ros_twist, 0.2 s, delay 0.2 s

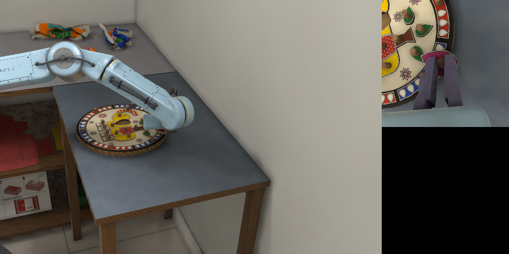R 724 -135 72, 14 73 -67, 98 -19 0, 10. Base. Camera 292 -1278 831, 35 77 -53, 92 -38 6

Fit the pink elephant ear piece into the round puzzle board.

twist: {linear: {x: -0.084, y: 0.121, z: 0.000}, angular: {x: -0.03, y: 0.01, z: 0.71}}
gripper: {position: 0.000}
cmd_vel: {linear: {x: 0.000, y: 0.000}, angular: {z: 0.00}}
